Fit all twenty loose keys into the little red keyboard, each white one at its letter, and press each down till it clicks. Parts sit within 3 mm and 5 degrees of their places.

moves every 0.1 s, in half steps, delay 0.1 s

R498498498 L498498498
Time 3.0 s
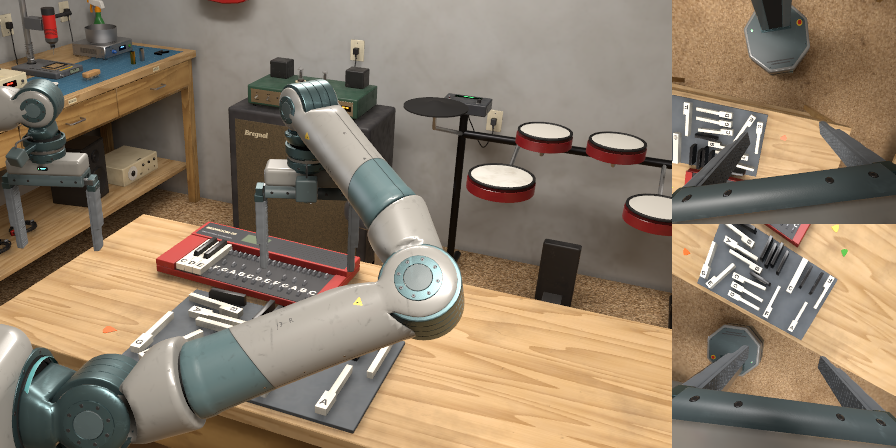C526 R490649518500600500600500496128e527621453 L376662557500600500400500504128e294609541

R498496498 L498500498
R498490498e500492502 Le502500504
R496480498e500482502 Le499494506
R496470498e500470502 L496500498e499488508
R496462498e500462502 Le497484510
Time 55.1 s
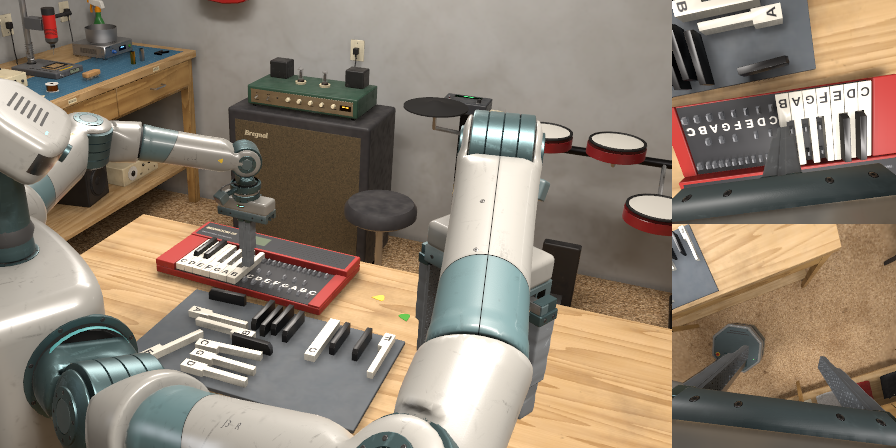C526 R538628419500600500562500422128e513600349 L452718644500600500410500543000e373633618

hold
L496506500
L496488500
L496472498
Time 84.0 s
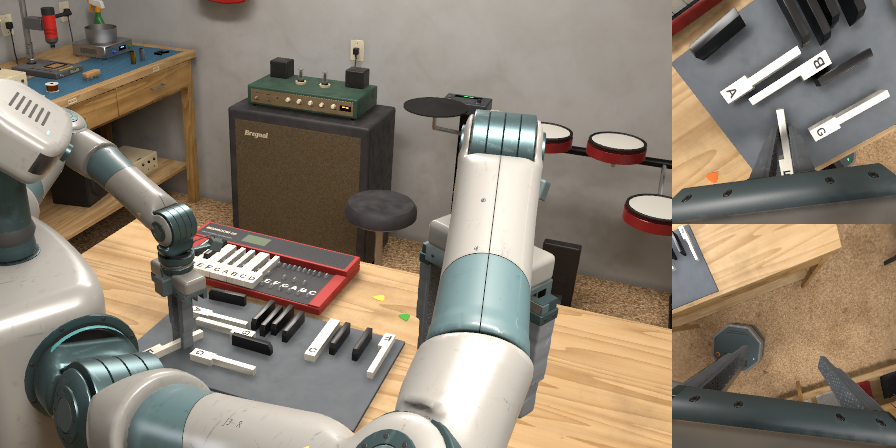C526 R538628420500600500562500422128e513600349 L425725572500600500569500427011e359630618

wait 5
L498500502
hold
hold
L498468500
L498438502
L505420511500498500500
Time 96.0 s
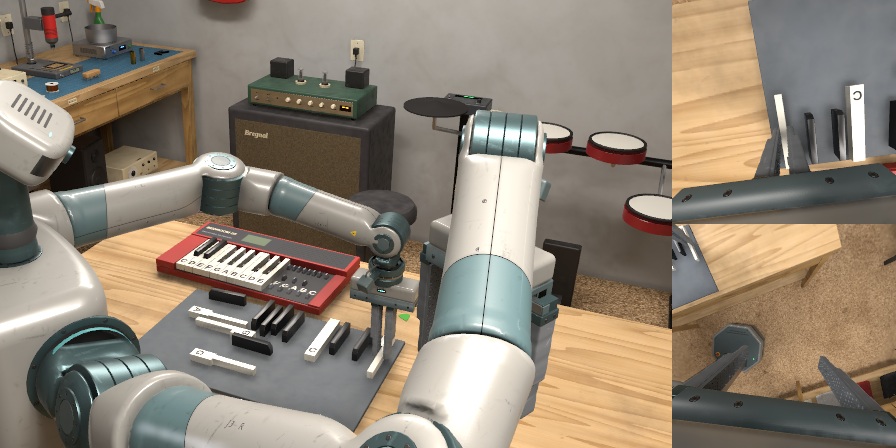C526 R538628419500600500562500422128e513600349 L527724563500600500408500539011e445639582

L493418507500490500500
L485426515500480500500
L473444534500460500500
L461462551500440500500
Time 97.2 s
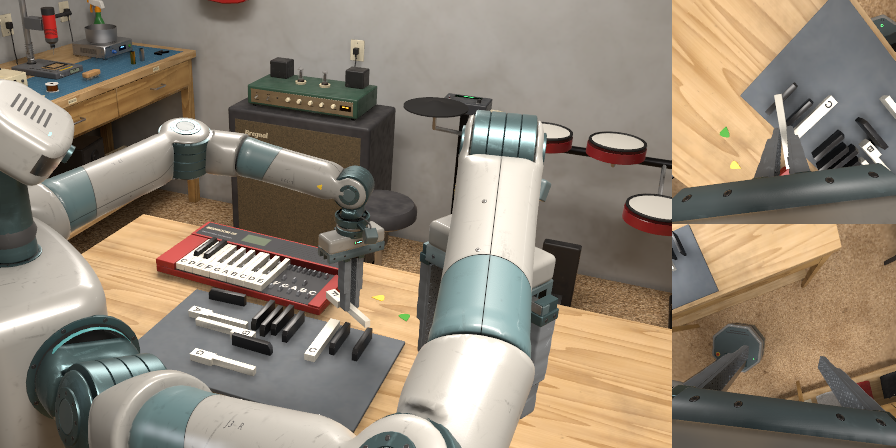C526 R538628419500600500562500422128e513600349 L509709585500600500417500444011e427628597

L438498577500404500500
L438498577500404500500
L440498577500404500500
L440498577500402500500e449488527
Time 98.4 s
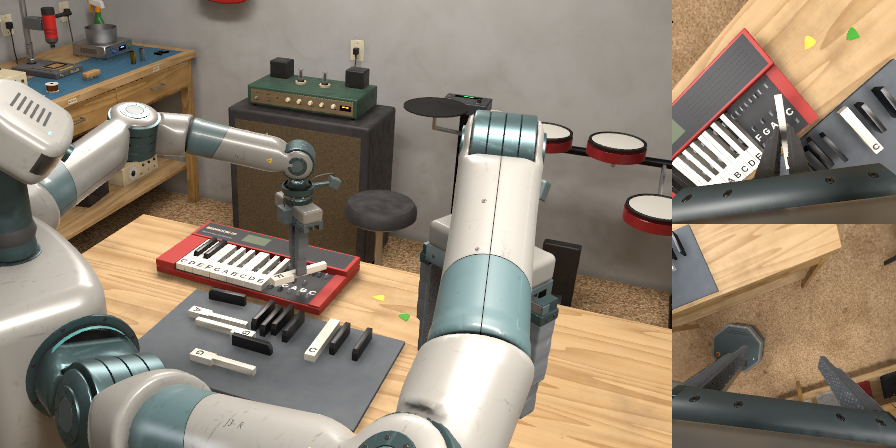C526 R538628419500600500562500422128e513600349 L482709621500600500558500419011e399625611

L443502571500420502500
L450506562500438500500
L461512549500460500500e481504506
L473518534502476500500
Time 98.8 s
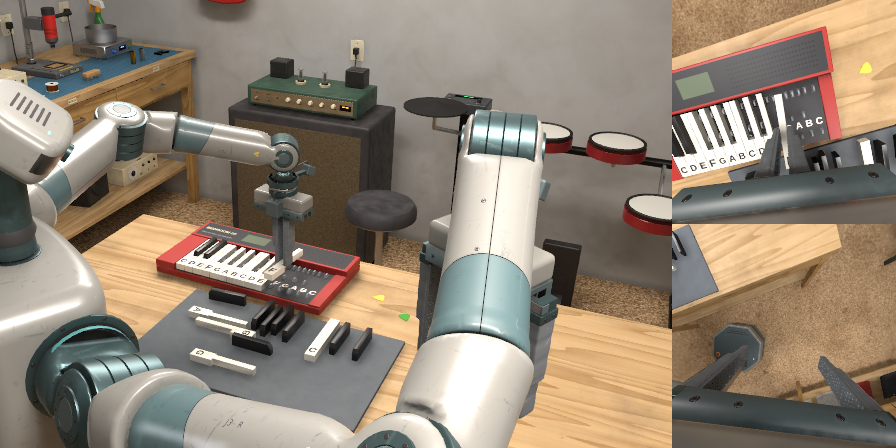C526 R538628420500600500562500422128e513600349 L473710632500600500587500450011e392625614

L482518520502488500500
L491516509
L496510502500498500500
L498506500
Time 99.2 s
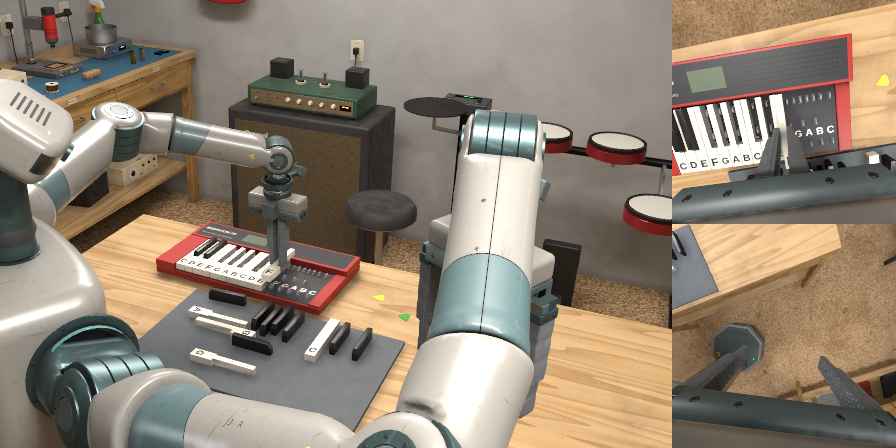C526 R538628420500600500562500422128e513600349 L470713635500600500590500457011e389626614

hold
hold
hold
L498504498
L500512498
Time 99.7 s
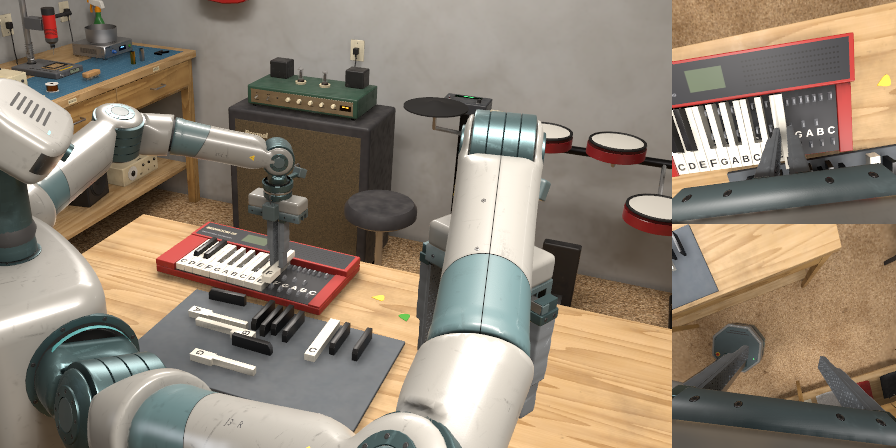C526 R538628420500600500562500422128e513600349 L470713635500600500590500457011e390627614

L500518498
L500520500
L498516500
L498514500
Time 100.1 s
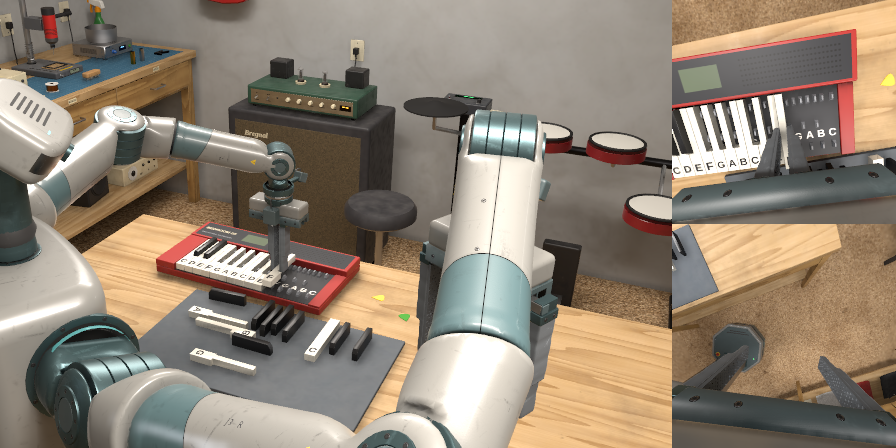C526 R538628420500600500562500422128e513600349 L471716635500600500590500457011e390628614

hold
L496506500
hold
hold
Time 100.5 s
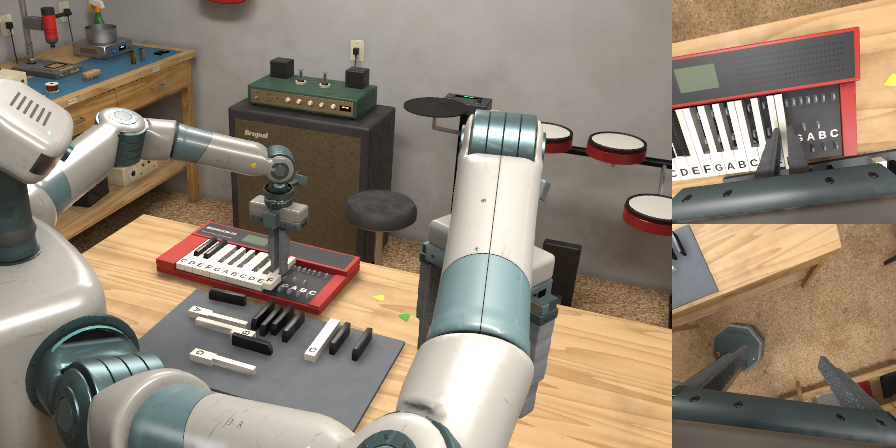C526 R538628420500600500562500422128e513600349 L471718635500600500590500457011e391629614

L498500500
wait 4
L498500498
hold
hold
L498500498500500500510
L498500498498500500505
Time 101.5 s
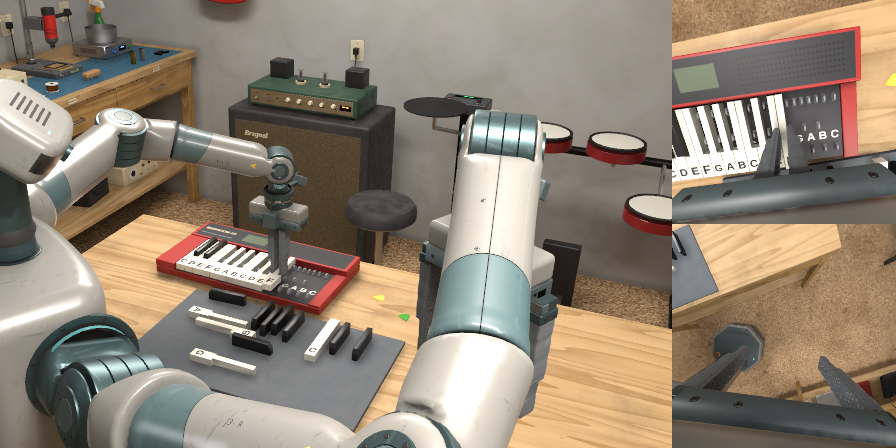C526 R538628420500600500562500422128e513600349 L471718635500600500590500457011e391629614

hold
hold
L498496500
L498488500
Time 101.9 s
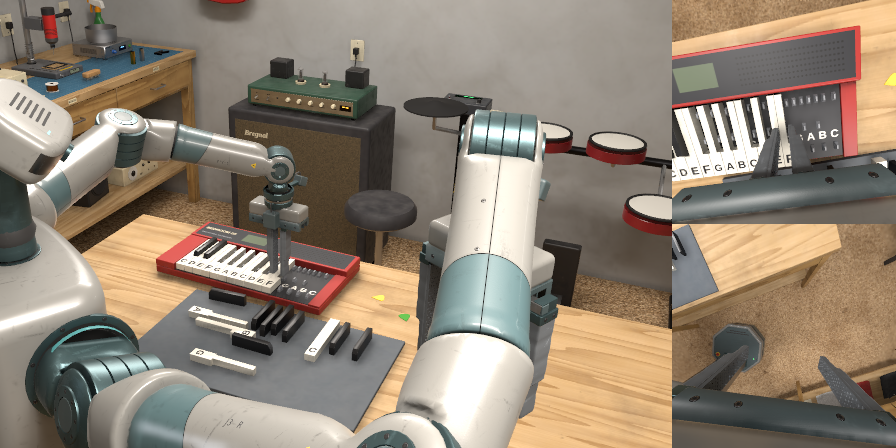C526 R538628420500600500562500422128e513600349 L471718635500600500590500457016e391629614

L498484500
L498486500
hold
hold
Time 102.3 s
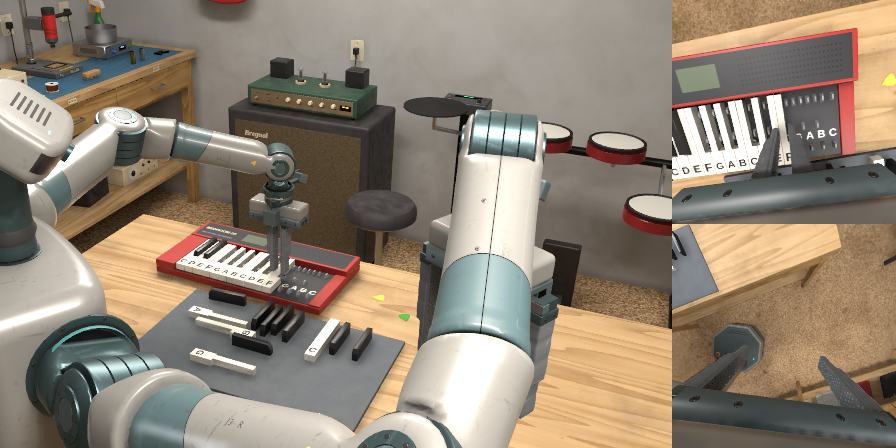C526 R538628420500600500562500422128e513600349 L471717635500600499590500457016e391629614

L498498500500500498484
hold
hold
hold
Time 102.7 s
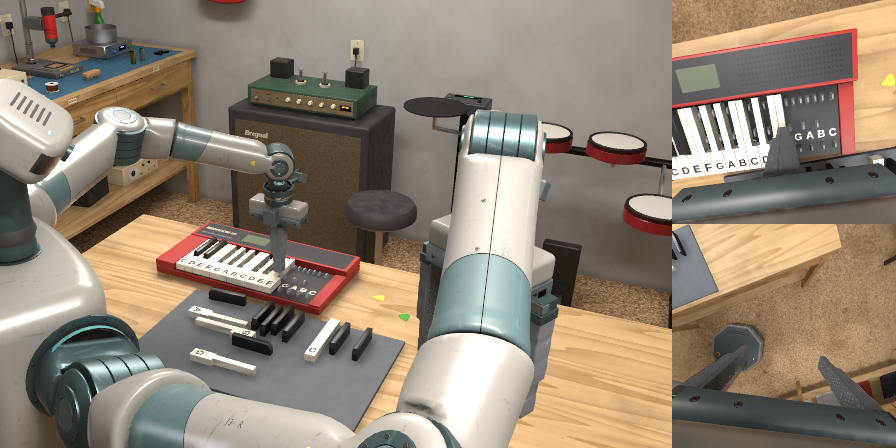C526 R538628420500600500562500422128e513600349 L471717635500600500590499457000e390629614

L498504500
L498516500
L498526500
L498530500
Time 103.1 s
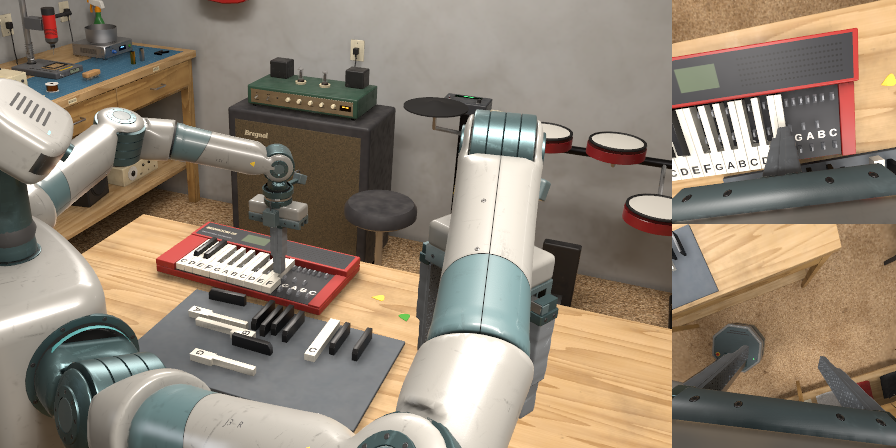C526 R538628420500600500562500422128e513600349 L471718635501600500590499457000e390629614

L498528500
hold
L496526500500500502500
hold
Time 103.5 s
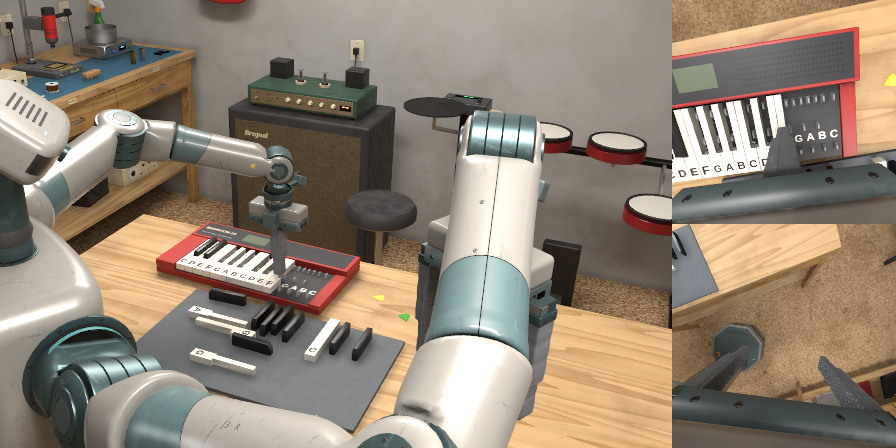C526 R538628419500600500563500422128e513600349 L471718635501600500590499457000e391630614

hold
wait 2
L496508500
L496490500
L496472500
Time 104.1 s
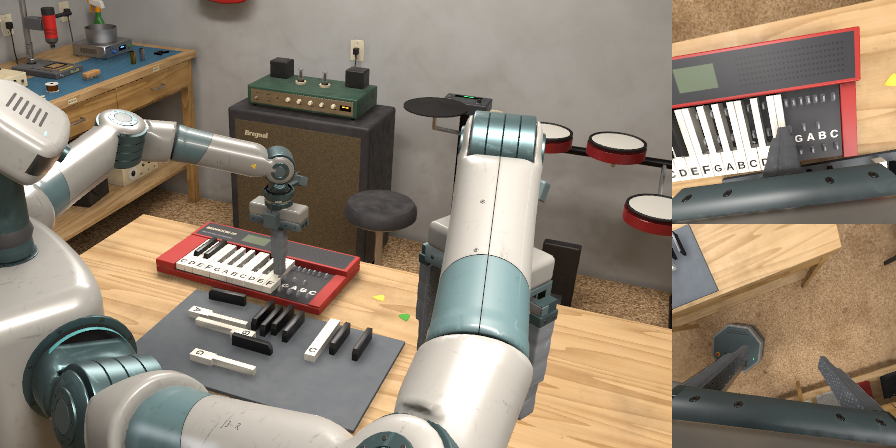C526 R538628419500600500562500422128e513600349 L471718635500600500590500457000e391630614

L496458496500500498524
L494452483500508498500
L489460467500518500500
L484472436500536500500
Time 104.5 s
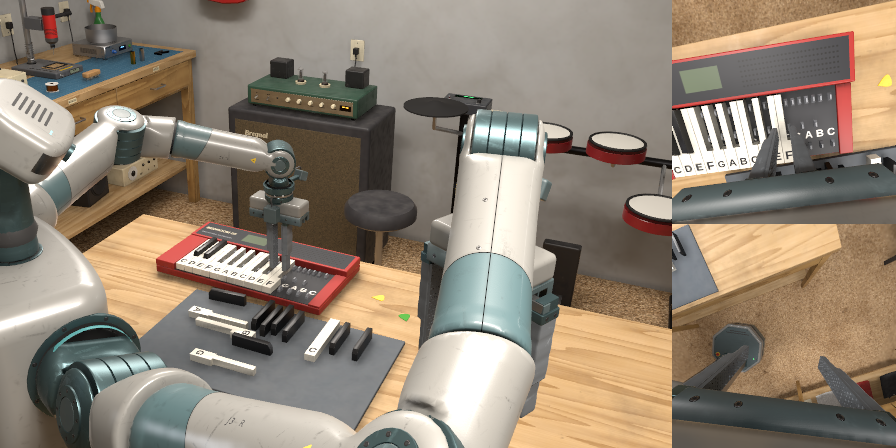C526 R538628420500600500562500422128e513600349 L471714635500600500590500457024e390627614

L478484410500552500500
L471492383500566500500e469484505
L466494368500576500500e474482504
L463496358498582500500e480484502
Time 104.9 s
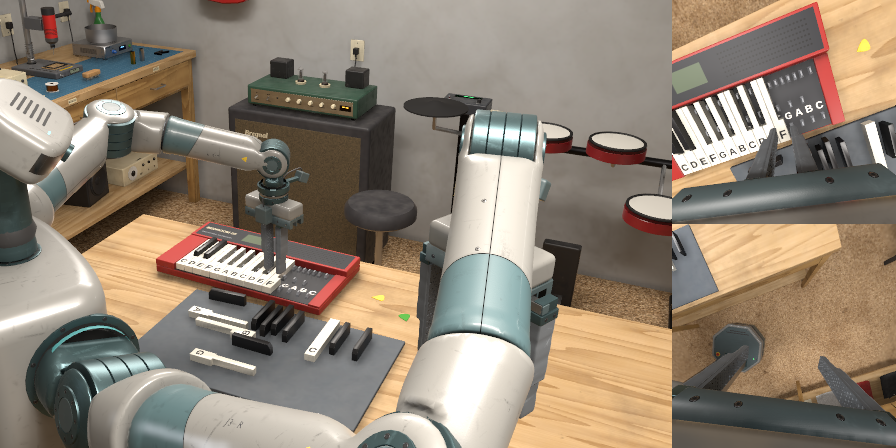C526 R538628420500600500562500422128e513600349 L469711623500600501577500437024e385624615

L463498356498584500500
L464498354498584502500
L466500354498584502500
L466500354498584502500
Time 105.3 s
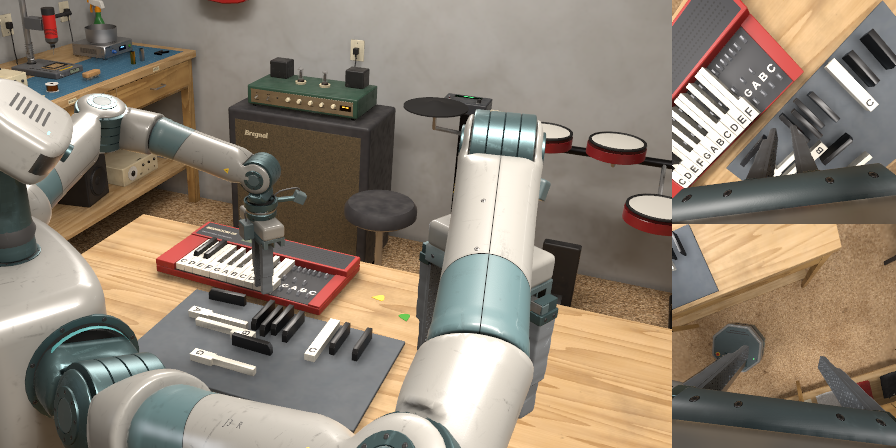C526 R538628419500600500562500422128e513600349 L464710600501600501542500409024e382622615

L464500354498584500500e531490491
L464500354498584500500e541490488
L463500356498582500500
L467504366498570502500
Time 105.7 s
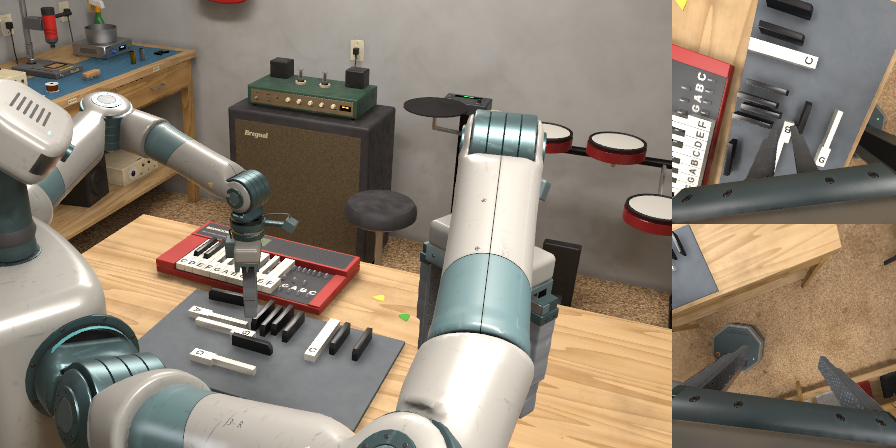C526 R538628420500600500562500422128e513600349 L459710577501600501497501400024e386620614

L469512383498554502500
L476522409498534502500
L482532434498520500500
L488534461498510500500
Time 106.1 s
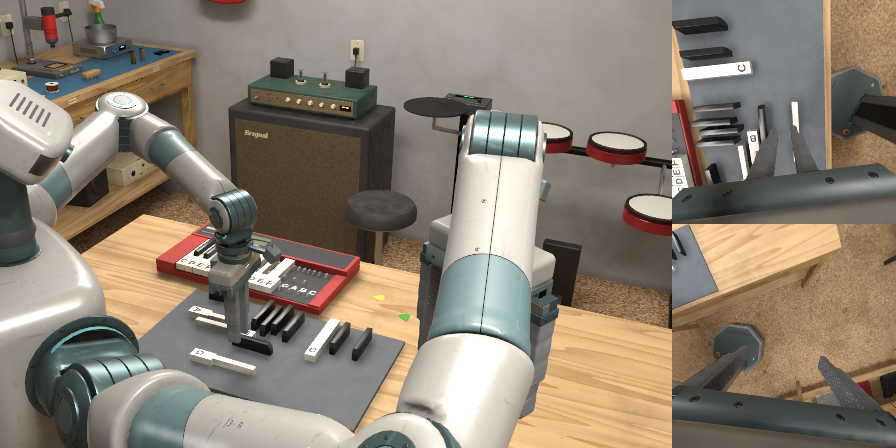C526 R538628419500600500562500422128e513600349 L455712558500600500464500407024e394621612

L492532481
L495522493
hold
hold
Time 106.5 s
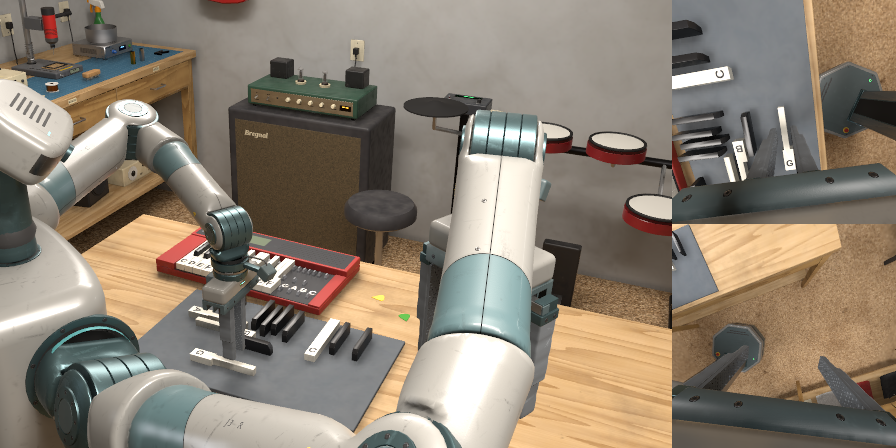C526 R538628420500600500562500422128e513600349 L454717553500600500460500408024e398624612

hold
hold
L498510502
L498522502
L498534502e508518499
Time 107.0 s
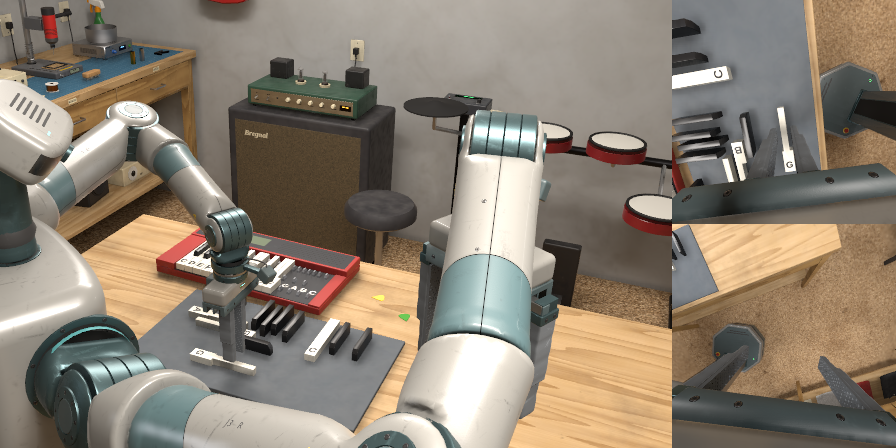C526 R538628419500600500562500422128e513600349 L454718553500600500460500408024e398625612

L496536500
L496530500
L498520500
L498512500
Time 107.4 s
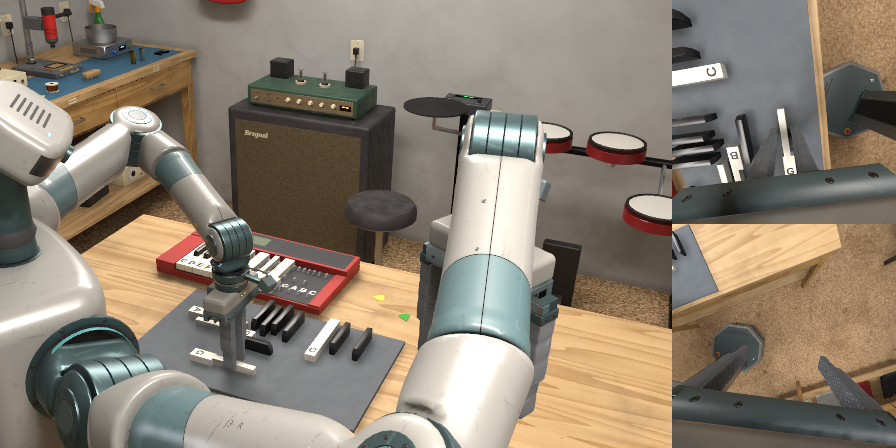C526 R538628419500600500562500422128e513600349 L454723553500600500460500408024e399628612

hold
hold
hold
L498500500500500500476
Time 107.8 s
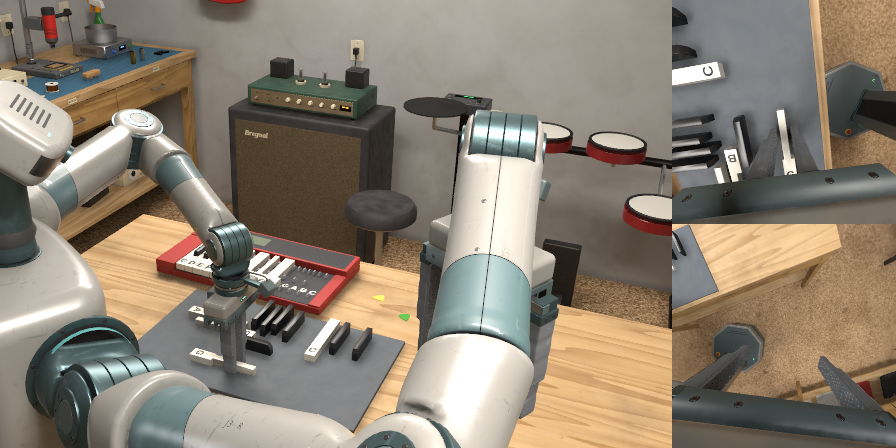C526 R538628419500600500562500422128e513600349 L454725553500600500460500408024e399629612

hold
hold
hold
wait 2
L496468500
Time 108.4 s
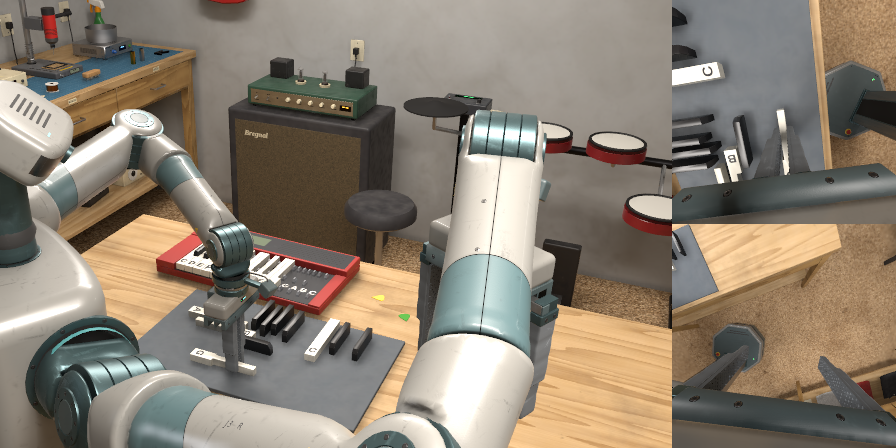C526 R538628419500600500562500422128e513600349 L454725553500600500460500408011e400629612

L498438502
L501420512500494500500
L505426529500484500500
L515444558500470500500e467466505
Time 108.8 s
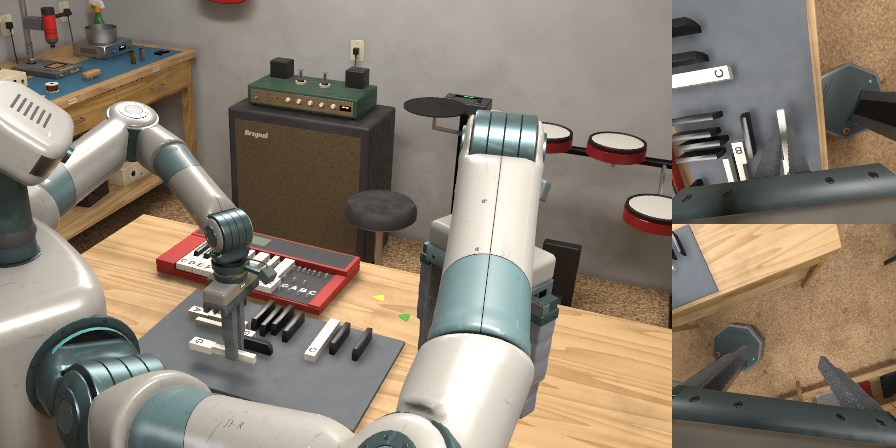C526 R538628419500600500562500422128e513600349 L454717553500600500462500408011e398625612

L524462585500454500500e461476508
L532478608500442500500
L537490622502434500500
L538496628502430500500
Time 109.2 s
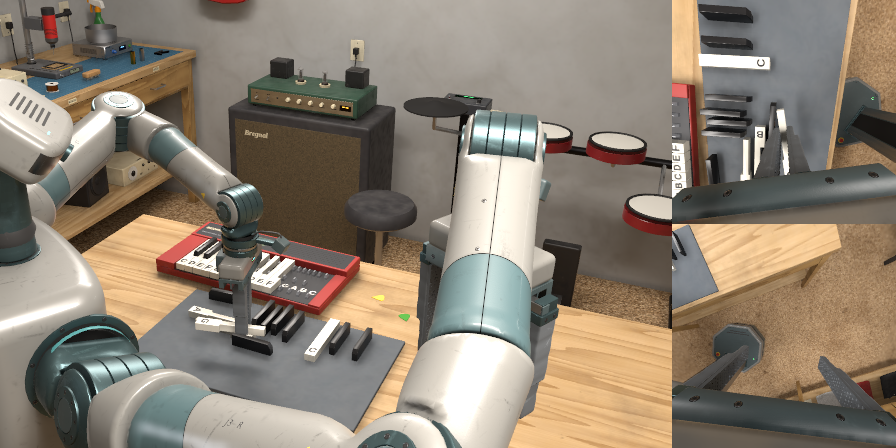C526 R538628419500600500562500422128e513600349 L458711566500600499485499401011e391620613

L540498630502428498500
L540498630502426498500
L540498632502426498500e496506502
L540498632502426498500e502506500
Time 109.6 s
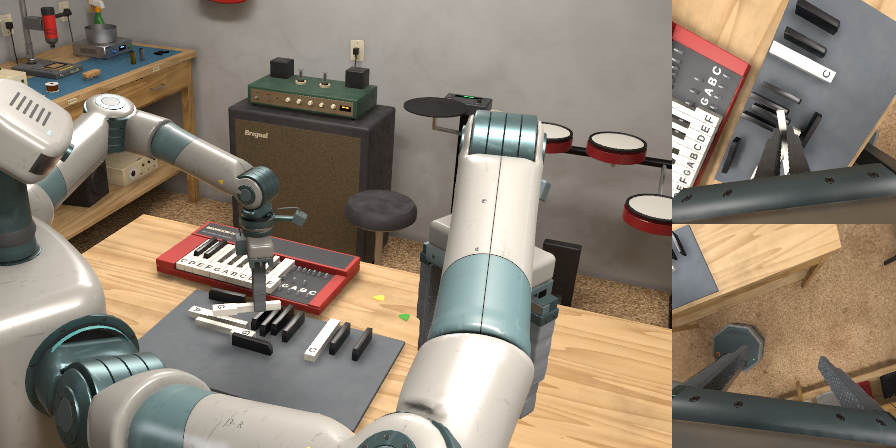C526 R538628420500600500562500422128e513600349 L464711587500600499525499403011e387622614

L540498632502428500500e512504497
L540498632502428500500
L540498632502428500500
L540498632502428498500
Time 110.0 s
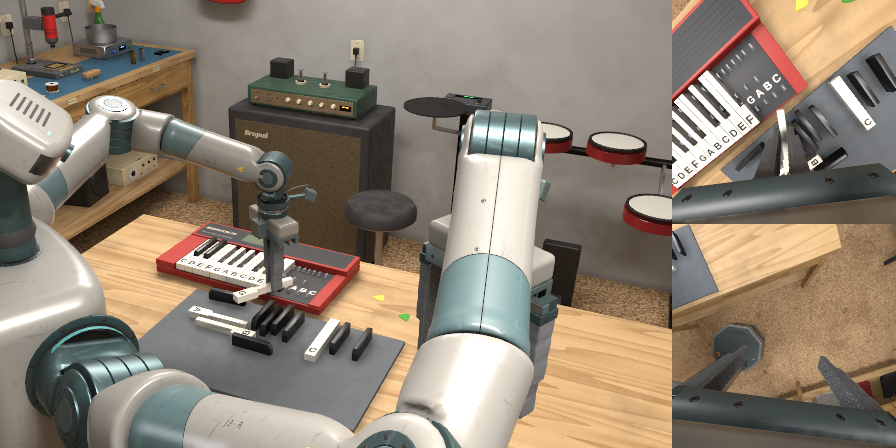C526 R538628420500600500562500422128e513600349 L471711608500600499561500420011e387623614

L538498628502430498500
L535502620502440498500
L532506606502452500500
L526512583502470500500
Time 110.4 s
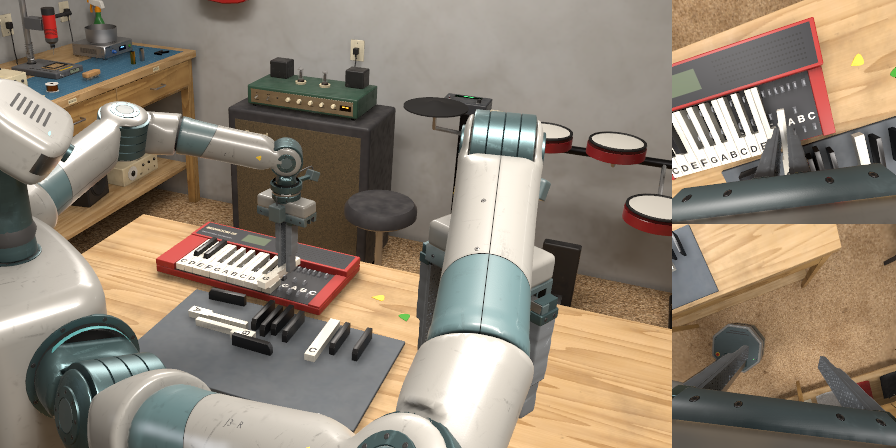C526 R538628420500600500562500422128e513600349 L476711628500600499585499448011e393625613

L519518558502482500500
L511518533
L503518514
hold
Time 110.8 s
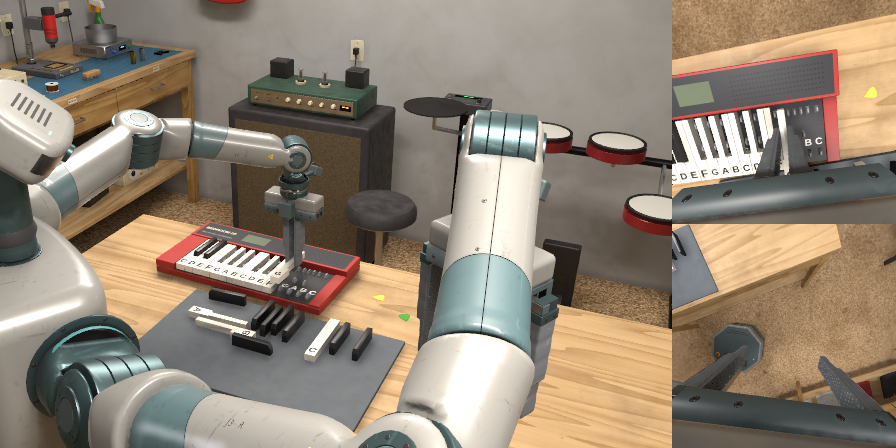C526 R538628420500600500562500422128e513600349 L479714638500600499590500457011e400629612

hold
L498500500
L498500500
hold
hold
